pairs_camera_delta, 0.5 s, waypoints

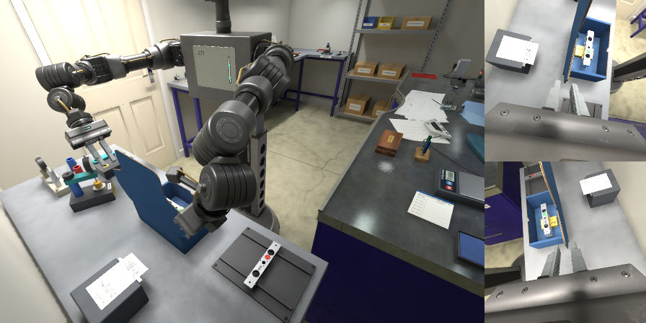R -420 -3 703, 53 84 9, -62 46 -64, 20. L -116 140 518, -44 48 76, 61 -46 65, 20. Base. Camera 597, -3 -83 -56

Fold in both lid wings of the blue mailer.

R: position x=+29 y=+45 z=+5 rotation rx=+0.1 ry=-0.5 rz=-0.3 | L: position x=-19 y=+22 z=+34 | base forward=+0 left=+0 turn_left=+0.0
